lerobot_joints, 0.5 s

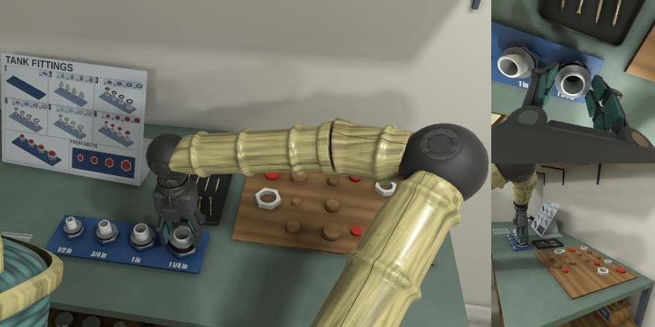R joints 121 31 66 120 -71 -72 80, 594 -20 60, 1 0 -100, -1 -100 0, 60. Torso joints 509. Base. Camera -39 -262 869, 73 11 -67, 14 -99 -1
{"j1.pos": 120.6, "j2.pos": 31.5, "j3.pos": 65.7, "j4.pos": 119.6, "j5.pos": -70.5, "j6.pos": -72.0, "j7.pos": 79.9, "grip.pos": 53, "t1.pos": 509.3, "forward.pos": 0.0, "left.pos": 0.0, "turn_left.pos": 0.0}

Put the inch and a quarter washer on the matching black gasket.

{"j1.pos": 119.4, "j2.pos": 31.4, "j3.pos": 65.8, "j4.pos": 119.7, "j5.pos": -71.8, "j6.pos": -71.7, "j7.pos": 80.5, "grip.pos": 48, "t1.pos": 510.3, "forward.pos": 0.1, "left.pos": 0.0, "turn_left.pos": 0.0}
